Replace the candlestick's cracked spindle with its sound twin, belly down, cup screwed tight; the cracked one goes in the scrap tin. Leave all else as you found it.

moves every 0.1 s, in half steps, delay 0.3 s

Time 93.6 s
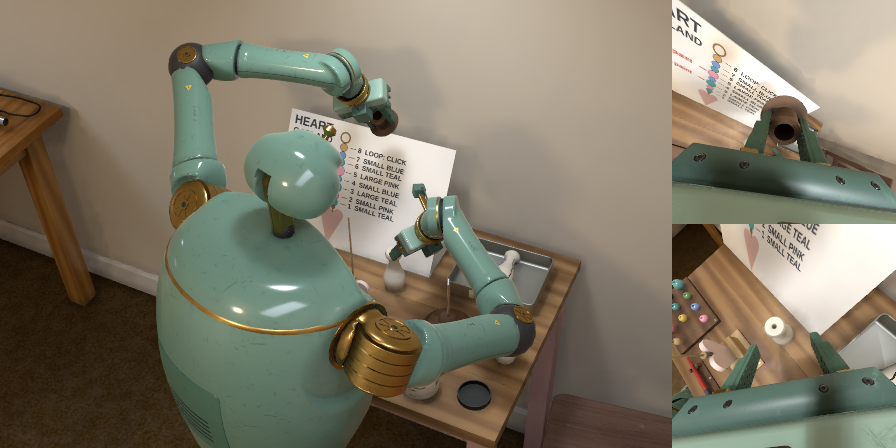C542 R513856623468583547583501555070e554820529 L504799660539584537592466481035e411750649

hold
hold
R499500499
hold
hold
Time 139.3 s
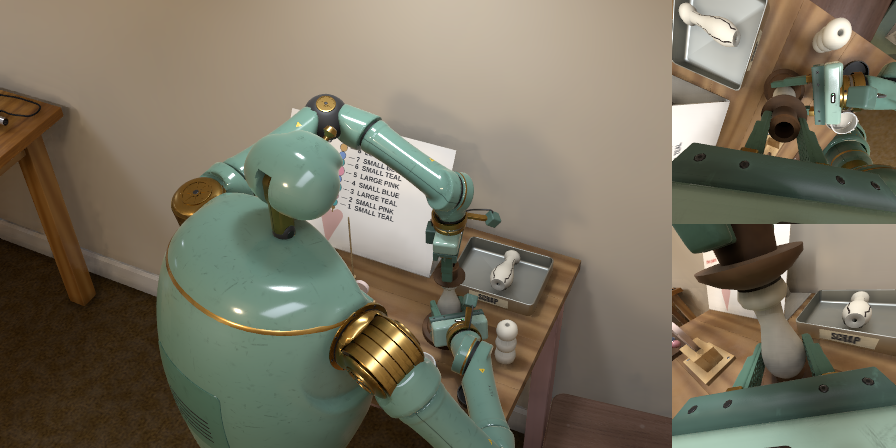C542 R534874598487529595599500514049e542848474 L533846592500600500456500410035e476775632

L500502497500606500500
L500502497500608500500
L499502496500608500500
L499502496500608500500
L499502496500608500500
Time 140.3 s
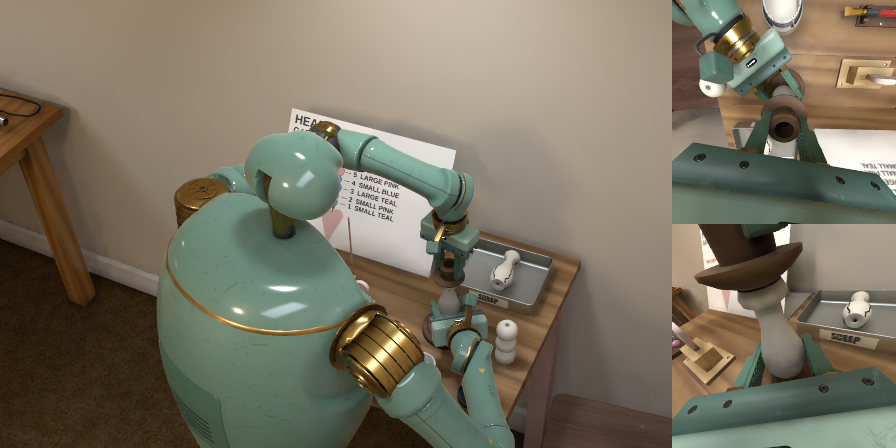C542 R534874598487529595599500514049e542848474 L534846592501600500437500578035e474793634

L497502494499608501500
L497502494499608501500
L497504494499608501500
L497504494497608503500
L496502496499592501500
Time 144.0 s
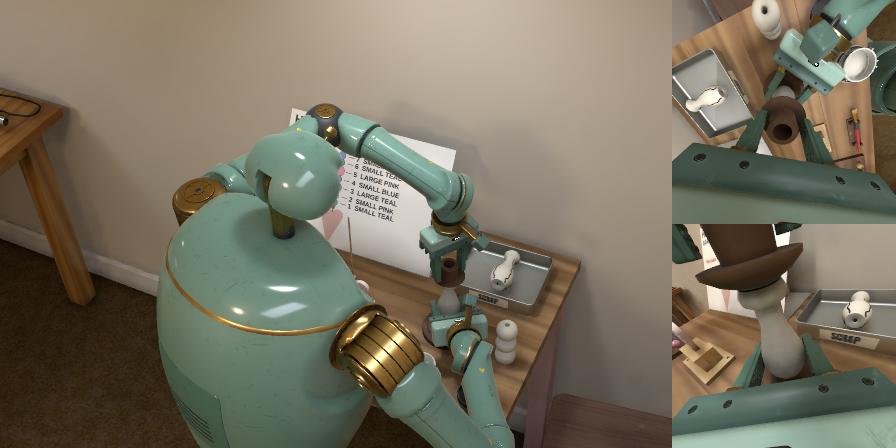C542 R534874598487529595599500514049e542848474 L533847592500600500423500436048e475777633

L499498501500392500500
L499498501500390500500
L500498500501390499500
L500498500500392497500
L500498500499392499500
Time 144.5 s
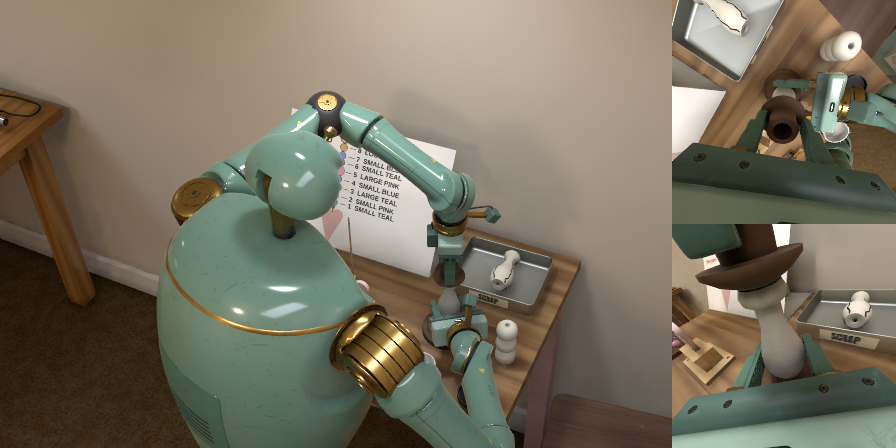C542 R534874598487529595599500514049e542848474 L533847592499600501514501401048e477768629

L499498499499394499500
L500498500500422500500
L500498500500464500500
hold
L499500499500500500460
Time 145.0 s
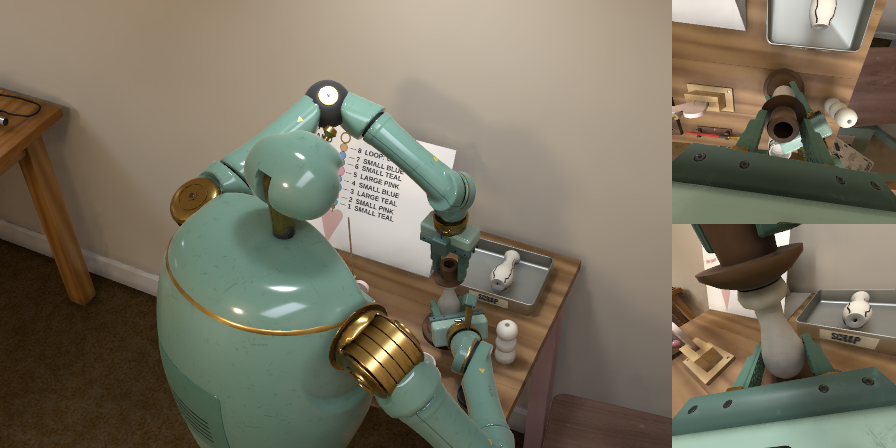C542 R534874598487529595599500514049e542848474 L533847592500600500590501457048e478759624

L499500499500500500460
L500500500500500500465
hold
L500500500500502500500
L500500500500530500500
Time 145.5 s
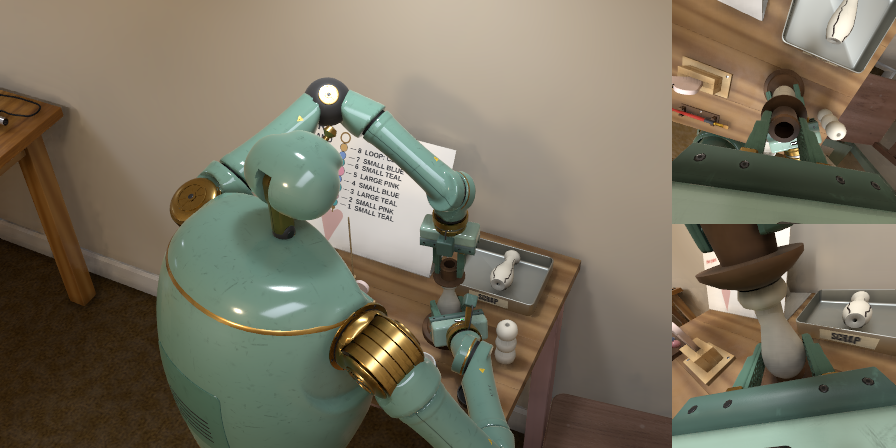C542 R534874598487529595599500514049e542848474 L533847592500600500594501465035e478758624

L500500500500574500500
L500500500501604501500
L499500499500612503500
L500502497500612503500e497532514
L499502499500612503500
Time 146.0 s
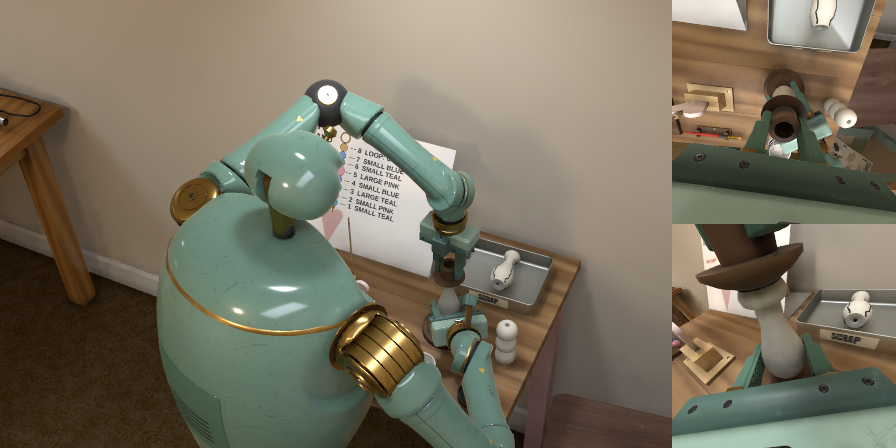C542 R534874598487529595599500514049e542848474 L533847592500600500568500427035e477763627

L499502499501612501500
L499502499501610501500
L499502499501612501500
L500502497501612501500
L500502497501610501500
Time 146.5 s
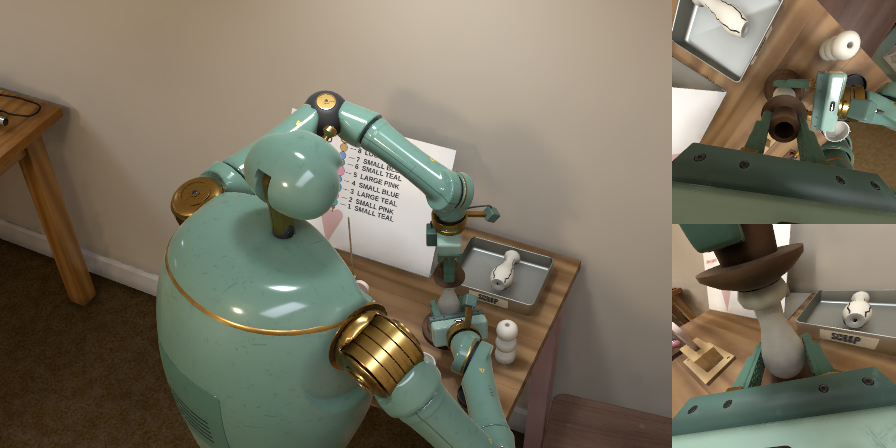C542 R534874598487529595599500514049e542848474 L533847592501600500471501404035e476773632

L500502497501612501500
L499504499500614500500
L500504497500610500500
L499504496500610500500
L499504496500612500500
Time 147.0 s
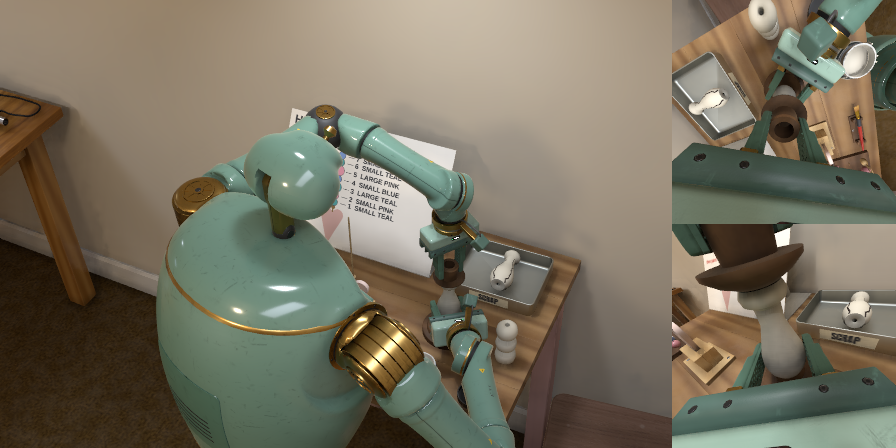C542 R534874598487529595599500514049e542848474 L533846592501600500402501478035e475783634

L499504496500612500500
L499504496499612501500
L499504496499612501500
L497504494499614501500
L497504494499612501500
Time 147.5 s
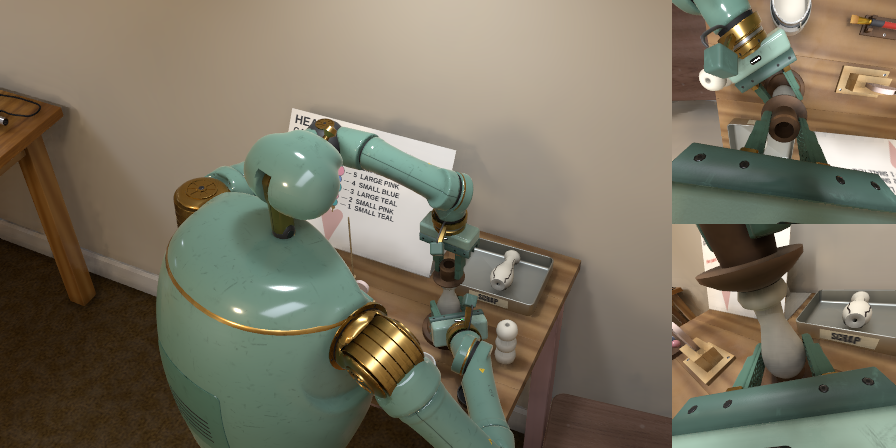C542 R534874598487529595599500514049e542848474 L534846592501600500431501572035e474792634

L497504494499612501500
L497504494499612501500
L497504494499612501500
L497504494499596501500
L497504494499572501500e501530490
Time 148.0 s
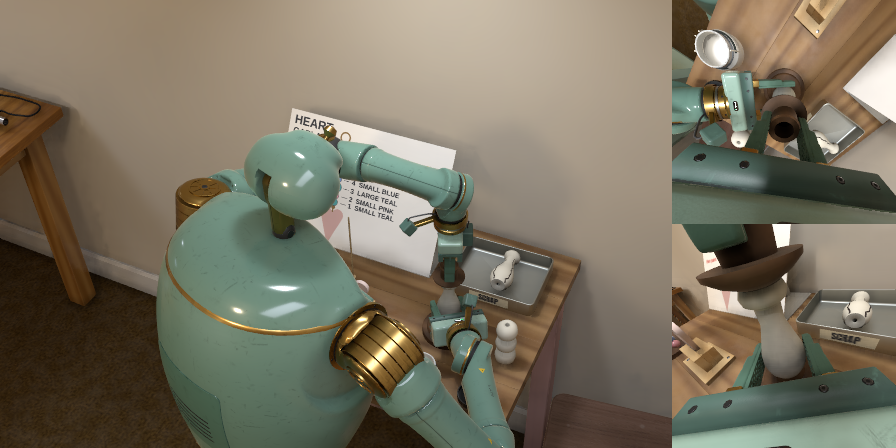C542 R534874598487529595599500514049e542848474 L534846592500600500529500596035e474800632

L497504494499550501500
L497504494499534501500
L497504494499518501500
L497504494499508501500
hold
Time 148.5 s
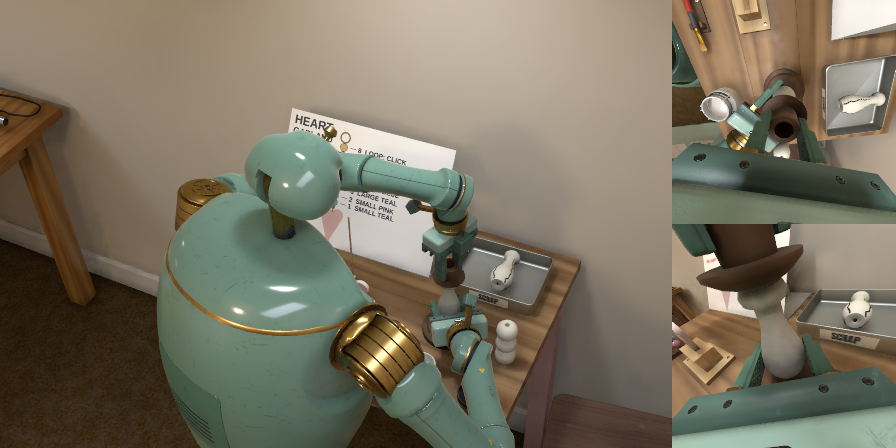C542 R534874598487529595599500514049e542848474 L534846592500600500579500561035e474806630

hold
L500500500500500500500
hold
hold
hold
L499500499500500500513
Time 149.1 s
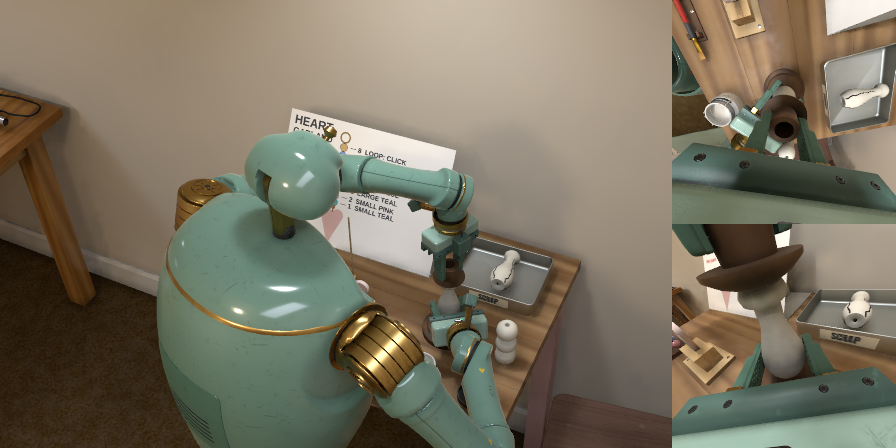C542 R534874598487529595599500514049e542848474 L534846592500600500582500558035e474806630

hold
hold
L500498500
L500498500500494500500
L499500496500462500500
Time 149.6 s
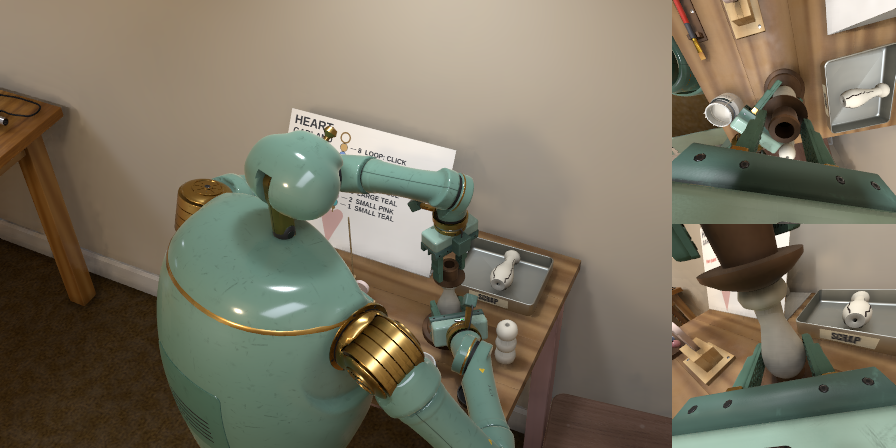C542 R534874598487529595599500514049e542848474 L534847592500600500582500558048e474807630

L497504494500424500500
L497502497500406500500
L500500500500402500500
L500498500500402500500
L500498500500402500500
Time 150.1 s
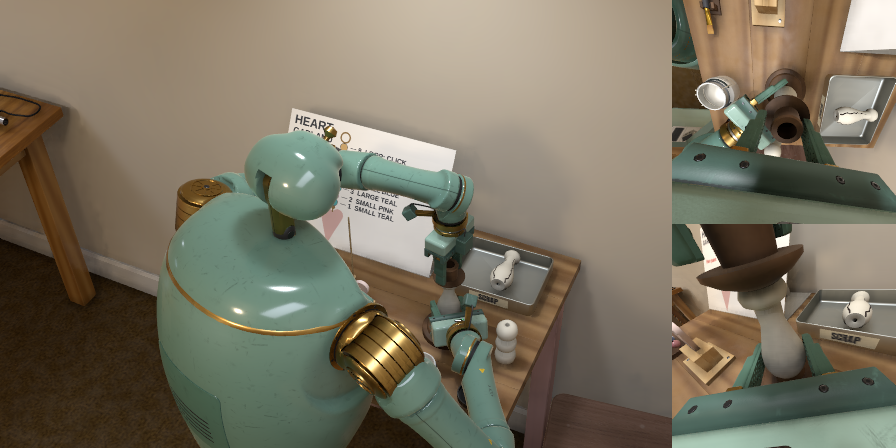C542 R534874598487529595599500514049e542848474 L533847592500600500547500588048e474802632

L499498501499404499500
L499500501499404499500
L500500500500402500500e500478503
L500498500501402501500
L500498500500402500500
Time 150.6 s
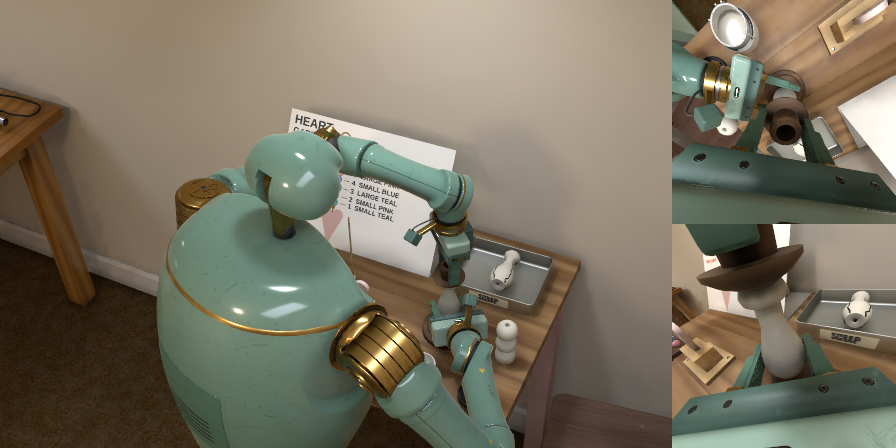C542 R534874598487529595599500514049e542848474 L533847592501600499458501591048e474794634

L500498500501408499500
L500500500500440500500
L500500500500478500500
hold
L500498500500500500460
